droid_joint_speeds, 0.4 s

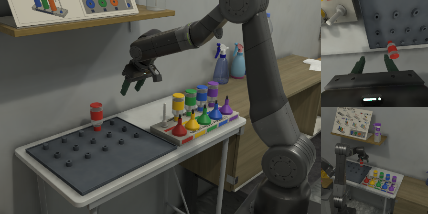R joints -1 30 80 -9 40 17, 668 -78 176, 49 -9 -87, 19 98 0, 57. Torso joints 308. Base. Camera -124 902 641, 51 -76 -39, -82 -57 2

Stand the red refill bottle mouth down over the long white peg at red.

[-0.23, 0.39, -0.44, -0.15, 0.09, 0.31, 0.48, 0.000, 0.000, 0.000, 0.000]
